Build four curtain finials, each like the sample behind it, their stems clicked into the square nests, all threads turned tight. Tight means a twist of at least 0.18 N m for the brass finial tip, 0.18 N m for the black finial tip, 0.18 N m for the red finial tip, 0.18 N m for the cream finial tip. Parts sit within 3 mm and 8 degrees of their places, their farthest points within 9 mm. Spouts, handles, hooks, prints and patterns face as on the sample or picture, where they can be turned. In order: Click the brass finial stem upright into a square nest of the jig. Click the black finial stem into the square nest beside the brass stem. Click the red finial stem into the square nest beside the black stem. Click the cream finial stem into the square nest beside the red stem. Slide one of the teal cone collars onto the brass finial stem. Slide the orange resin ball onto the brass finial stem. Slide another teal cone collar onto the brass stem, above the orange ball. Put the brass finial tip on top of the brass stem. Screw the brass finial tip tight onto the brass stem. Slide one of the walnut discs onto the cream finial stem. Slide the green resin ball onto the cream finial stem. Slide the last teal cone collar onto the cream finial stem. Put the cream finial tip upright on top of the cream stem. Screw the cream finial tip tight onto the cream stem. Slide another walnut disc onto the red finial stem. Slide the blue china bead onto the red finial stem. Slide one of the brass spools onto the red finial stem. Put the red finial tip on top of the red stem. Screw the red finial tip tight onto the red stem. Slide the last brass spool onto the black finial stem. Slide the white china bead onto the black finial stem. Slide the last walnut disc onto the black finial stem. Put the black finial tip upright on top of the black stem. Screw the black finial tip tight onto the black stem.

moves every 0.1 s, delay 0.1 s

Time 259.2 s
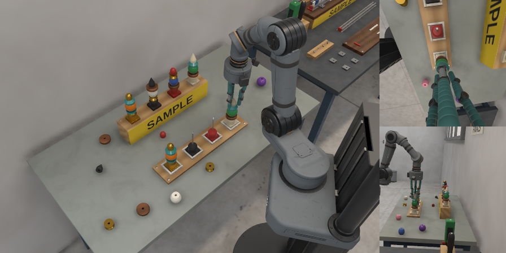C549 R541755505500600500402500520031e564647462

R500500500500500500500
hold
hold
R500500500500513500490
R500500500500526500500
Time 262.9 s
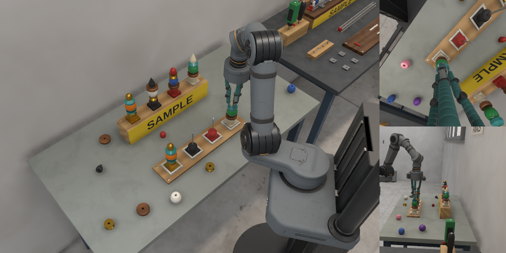C549 R540755504500600499417499444025e548651455

hold
hold
R500500501500487500510
R500500501500473500506
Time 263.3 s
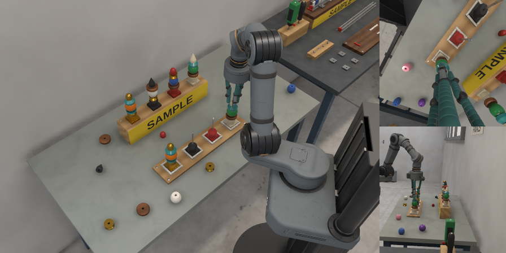C549 R540755504500600499420499440026e548651455

R501500500501460500500
R501500499500451500500
R499500499500448500500
R500500500500447500500
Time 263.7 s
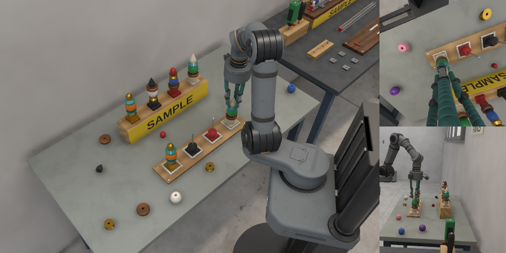C549 R541755505500600500477500403031e549650455

R500500500500447500500
R500500500500446501500
R500500500500446501500
R500500500500447500500
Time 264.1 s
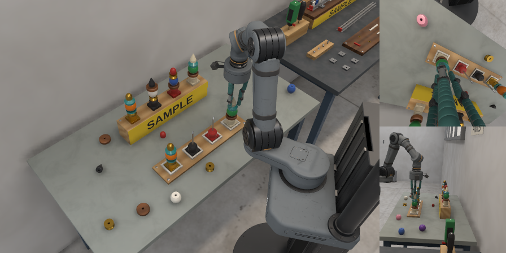C549 R541755505500600500555500416031e550649456

R500500500500447500500
R500500500500446500500
R500500500499447500500
R500500500499447500500
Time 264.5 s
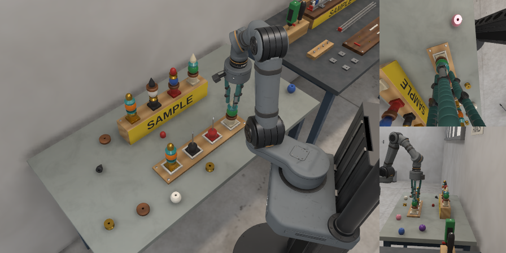C549 R541755505500600500598500482031e552649457

R500500500500447501500
R500500500500446501500
R500500500500446500500
R500500500500447500500
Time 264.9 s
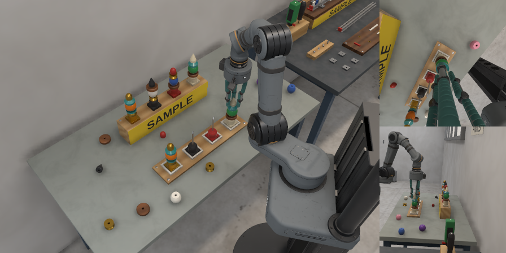C549 R541755505500600500581500559031e554648458

R500500500500447500500
R500500500500447500500
R500500500499446500500
R500500500499446500500
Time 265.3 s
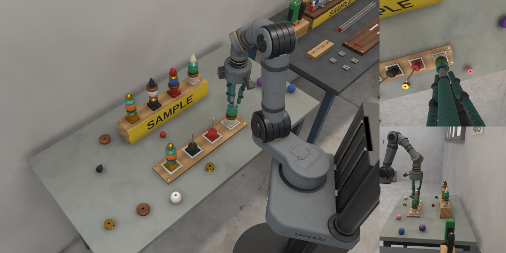C549 R541755504501600500513500599031e557648459

R500500500500446501500
R500500500500447501500
R500500500500447500500
R500500500500446500500
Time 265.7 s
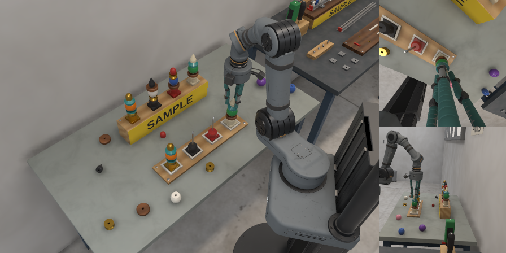C549 R541755505500600500437500577031e560648461

R500500500500446500500
R500500500500451501500
R500500500499470501500
R500500500500490500500
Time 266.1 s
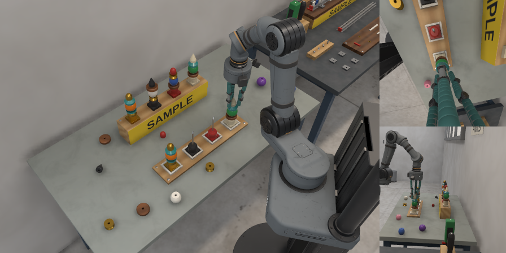C549 R541755504500600500402500521031e563647462

hold
R500500500500500500500
hold
hold
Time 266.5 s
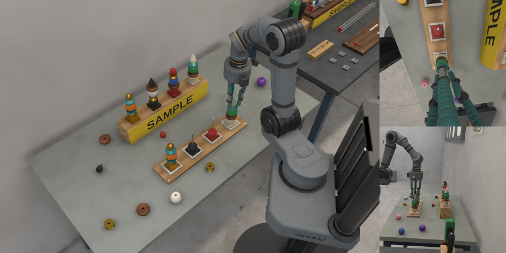C549 R541755505500600500402500520031e563647462

R500500500500513500490
R500500500500527500500
R500500500500539500500
R500500500500548500500
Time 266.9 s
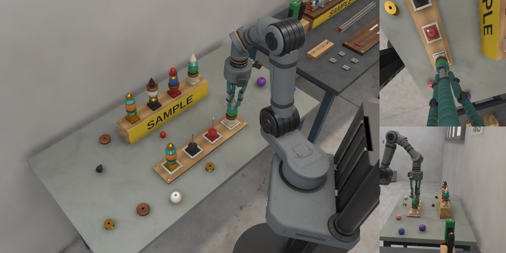C549 R541755504500600500415500553025e562647461

R500500501500552499500
R500500500500554499500
R500500500500553500494
R500500501500553500500
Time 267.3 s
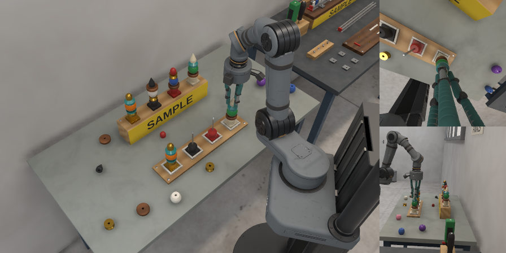C549 R541755504500600500479500598025e559648460

R500500501500553500500
R500500501500553500500
R500500501500553500500
R500500501500554500500
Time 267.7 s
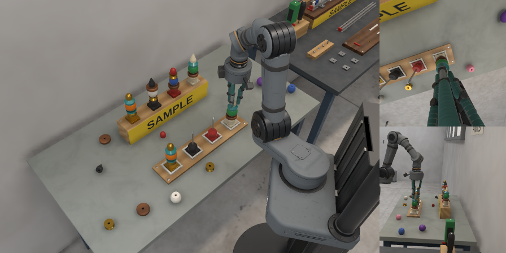C549 R541755504500600500557500582025e556648458

R500500501500554500500
R500500501500554500500
R500500501500553500500
R500500501500553500500
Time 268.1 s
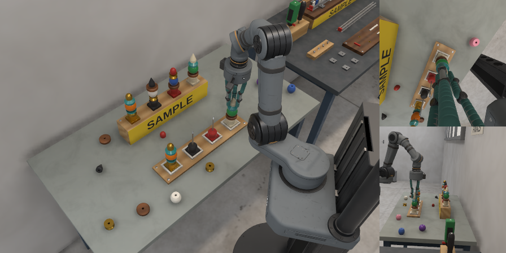C549 R541755504500600500599500516025e553648457

R500500501500554500500
R500500501500554500500
R500500501500553500500
R501500501500553499500
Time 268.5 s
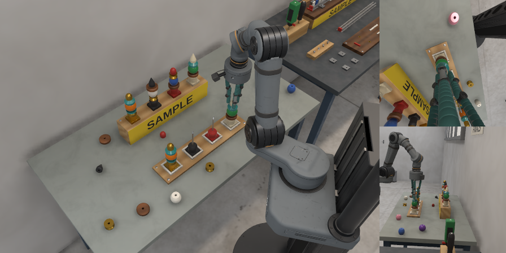C549 R540755504500600500579500439025e551649456

R501500501500553499500
R501500501500553500500
R501500501500553500500
R501500501500554500500
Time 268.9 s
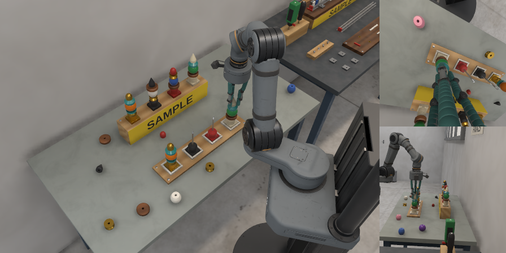C549 R540755504500600500510500400025e549650455

R501500501500553499500
R501500501500553499500
R501500501500554499500
R501500501500550499500
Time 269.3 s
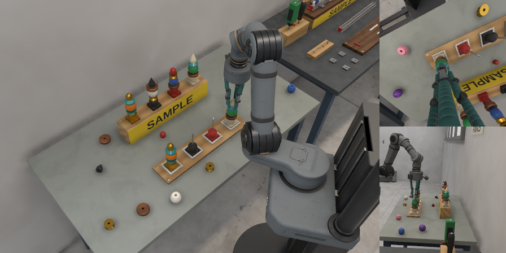C549 R540755504500600500434500425025e548651455

R501500501500530500500
R501500501500511500500
hold
hold
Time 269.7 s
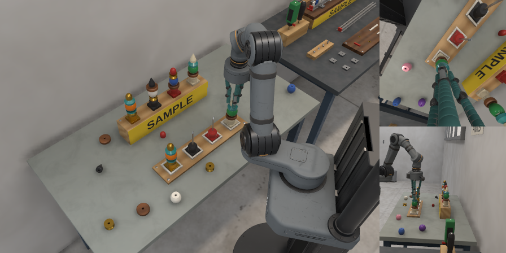C549 R540755504500600500416500446025e548651454

R501500501500487499510
R501500501500473499506
R500500500500460500500
R499500499500451501500
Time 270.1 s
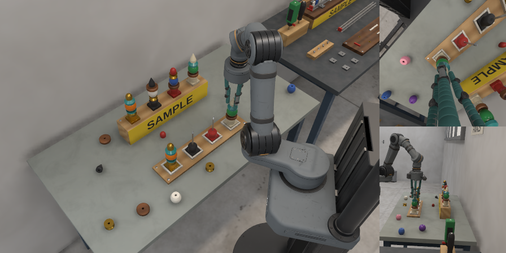C549 R541755505500600500440500420031e548651455

R500500499500447500500
R500501500500446500500
R500500500500447500500
R500500500500447500500
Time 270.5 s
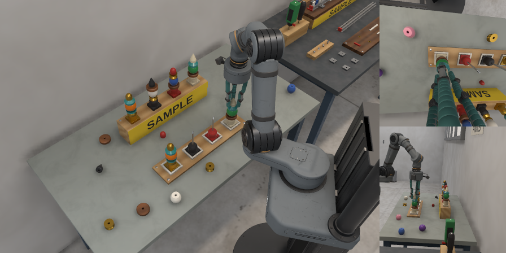C549 R541755505500600500507500400031e549650455

R500500499500447500500
R500500500499446500500
R500500500499447500500
R500500500500447501500
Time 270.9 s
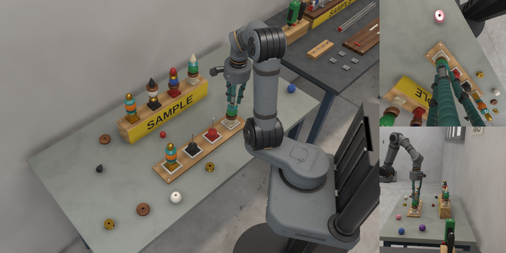C549 R541755505501600500583499445031e551649456

R500500500500446501500
R500500500500446500500
R500500501500447500500
R500500500499447500500
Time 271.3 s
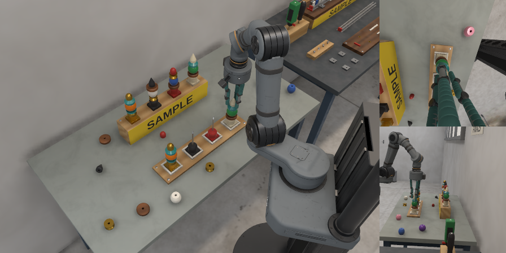C549 R541755505500600500598499522031e553649457

R500500500499446500500
R500500500500447501500
R500500500500447501500
R500500500500447500500
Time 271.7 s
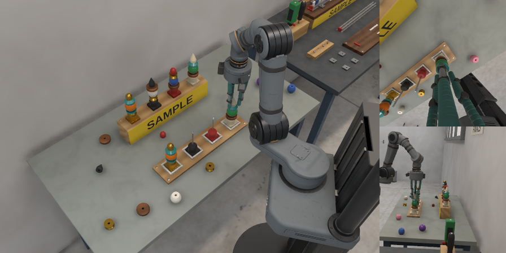C549 R541755505500600500551500586031e555648458

R500500500500446500500
R500500500500447500500
R500500500500447500500
R500500500499447500500
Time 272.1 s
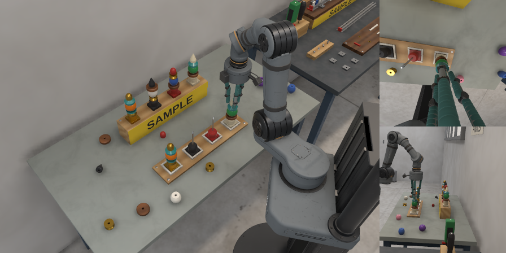C549 R541755505500600500473500596031e558648459

R500500500499446501500
R500500500500446501500
R500500500500447500500
R500500500500450500500
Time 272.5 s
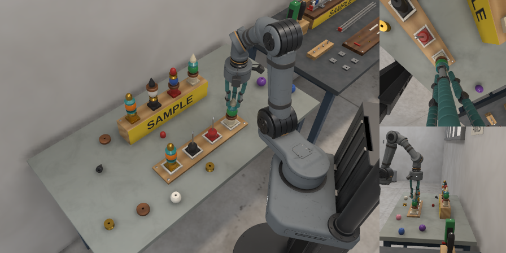C549 R541755505500600500411500546031e562648461

R499500500500469500500
R500500500500490501500
hold
R500500500500500500500
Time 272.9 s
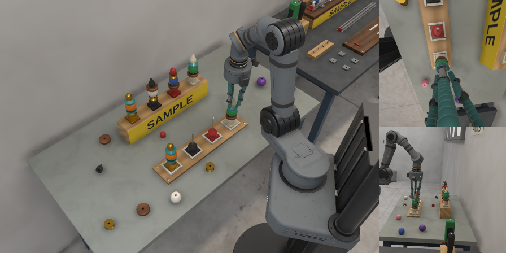C549 R541755505500600500402500520031e563647462

hold
hold
R500500500500513500490
R500500500500526500500
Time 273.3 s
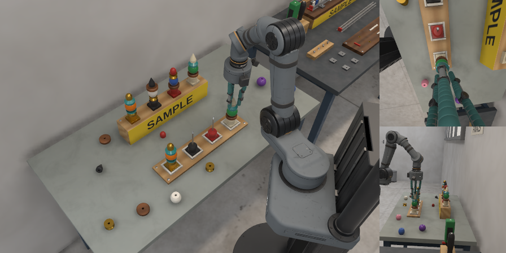C549 R541755505500600500404500527030e563648462

R500500500500539500500
R500500501500549500500
R500500501500553500500
R500500501500553500494
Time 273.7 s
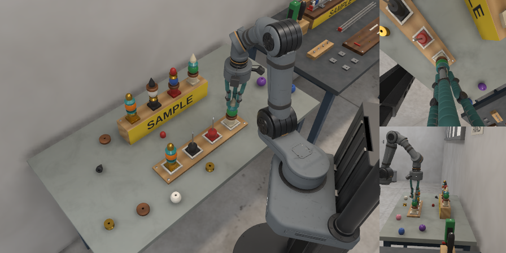C549 R541755504500600500435500576025e561648461

R500500501500553499500
R500500501500554499500
R500500501500553500500
R501500501500553500500
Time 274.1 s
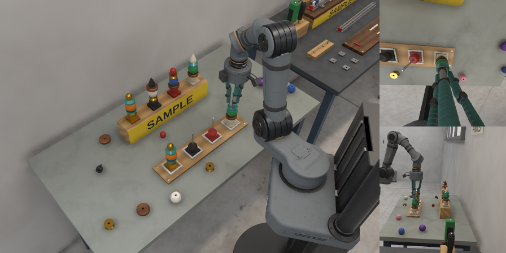C549 R540755504500600500520500598025e557648459

R501500501500554500500
R501500501500553500500
R501500501500553500500
R501500501500553499500
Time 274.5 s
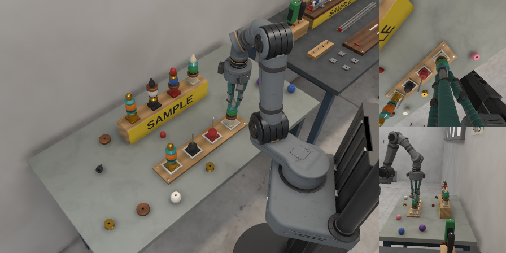C549 R540755504500600500585500553025e554648458

R501500501500553499500
R501500501500554500500
R501500500500554500500
R501500500500553499500
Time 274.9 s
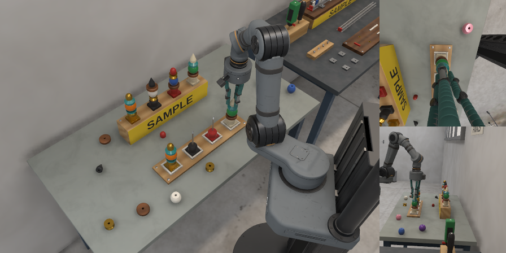C549 R540755504500600500599500485025e553649457

R501500500500554499500
R501500500500554500500
R501500500500554500500
R501500500500553499500
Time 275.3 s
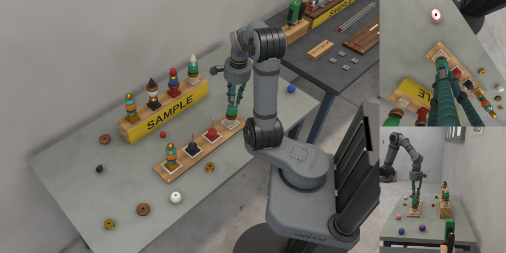C549 R541756504500600500548500412025e550650456

R500500500500553499500
R500500500499553500500
R500500500500554500500
R500500501500554499500
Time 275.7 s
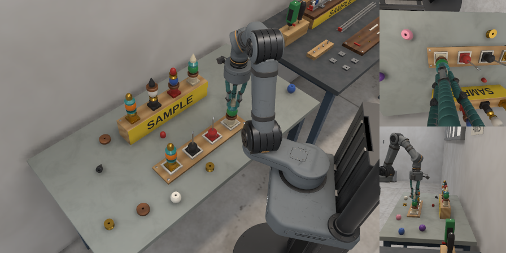C549 R541756504500600500470500405025e549651455

R500500501500553499500
R500500500500493500500
hold
hold
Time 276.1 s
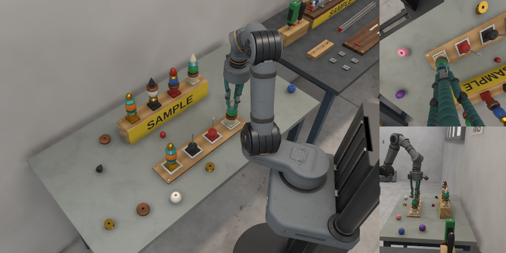C549 R540756504500600500457500410025e548651455

hold
hold
R500500500500502500490
R500500500500505500500
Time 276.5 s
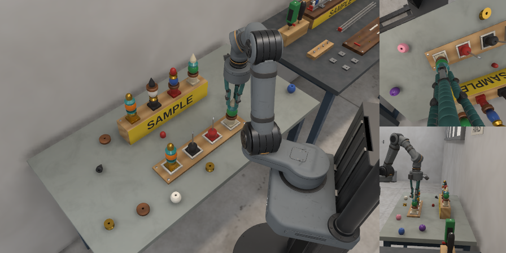C549 R540756504500600500456500410025e548651455

R500500500500513500500
R500500500500522500500
R500500500500526500500
R500500500500527500500
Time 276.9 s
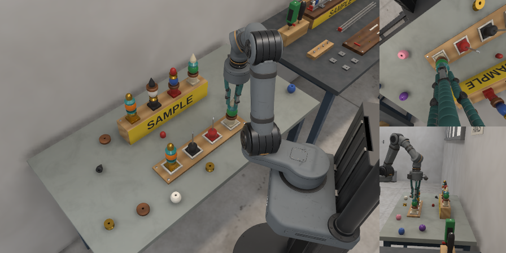C549 R540756504500600500434500425025e548651454

R500500500500527500500
R500500500500526500500
R500500500500520500500
R500500500500514500500
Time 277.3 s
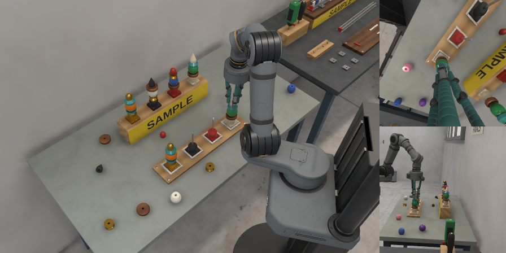C549 R540756504500600500412500452025e548651454

R500500500500510500500
R500500500500509500500
R500500500500509500500
R500500500500511500500
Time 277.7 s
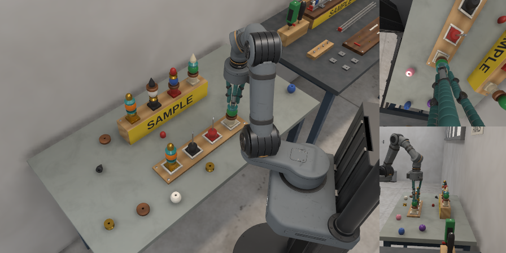C549 R540756504500600500407500464025e547652454

R500500500500517500500
R500500500500521500500
R500500500500515500500
hold
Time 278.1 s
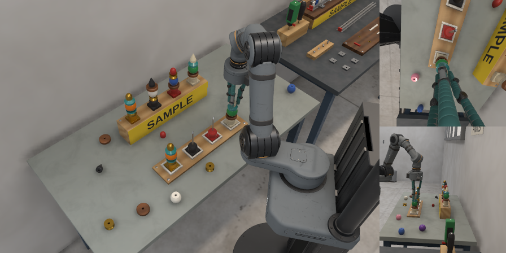C549 R540756504500600500401500487025e547652454

hold
R500500500500489500510
R500500500500475500507
R500500500500464500500
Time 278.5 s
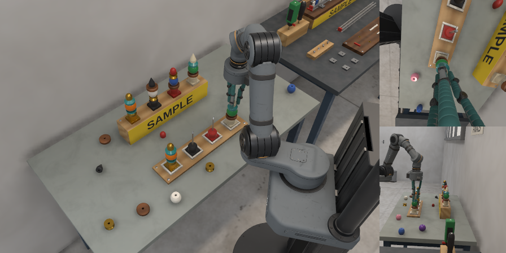C549 R540756504500600500405500470030e547652454

R500500500500457500500
R500500500500453500500
R500500500500452500500
R500500500500453500500
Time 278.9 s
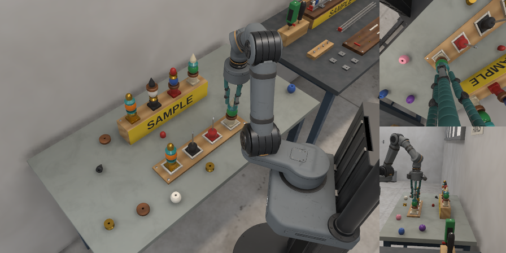C549 R540756504500600500445500417032e548651454

R500500500500456500500
R500500500500473500500
R500500500500490500500
hold
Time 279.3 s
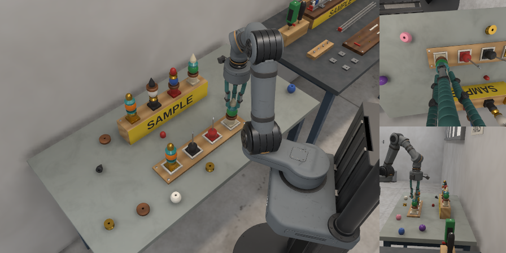C549 R540756504500600500485500401032e548651455

hold
R500500501500502501481
R500500500500505501500
R501500500500513500500
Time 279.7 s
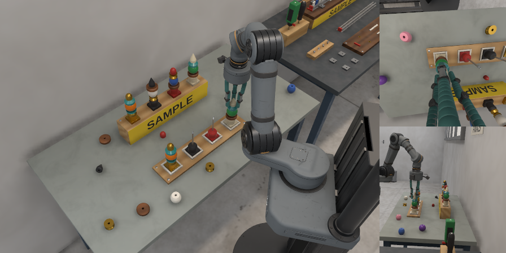C549 R540756504500600500481500402027e549651455

R500500500500521499500
R500500500500525500500
R500500500500525500500
R500500500500525500500
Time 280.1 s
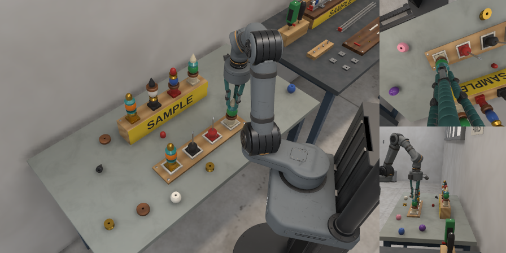C549 R540756504500600500450500414025e548651454

R500500500500524500500
R500500500500516500500
hold
hold
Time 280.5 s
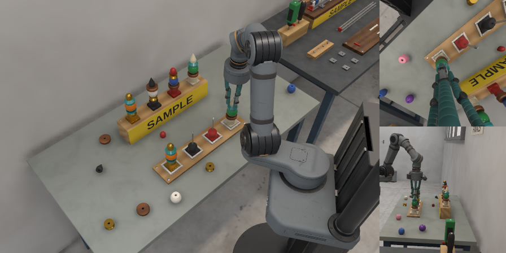C549 R540756504500600500432500427024e548651454

R500499500500500500540
R500499500500500500540
R500500500500501500540
R500501500499501500536
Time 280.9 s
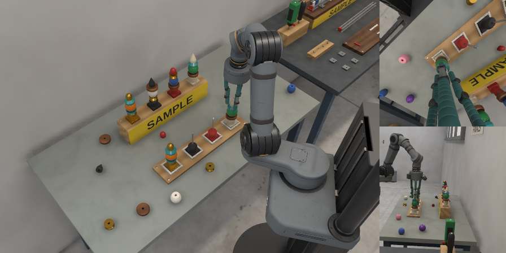C549 R540755504500600501431500427036e548651454

R500500500
hold
hold
hold
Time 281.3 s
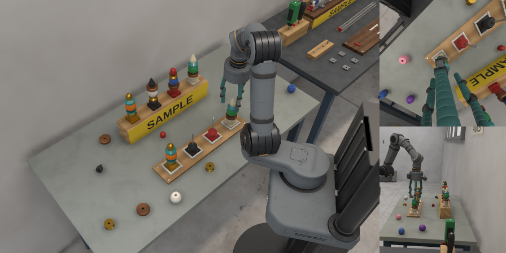C549 R540755504500600500431500428068e548651455

R500498500501499500500
R500484500502496500500
R498470498502492500500
R487467490503489500500
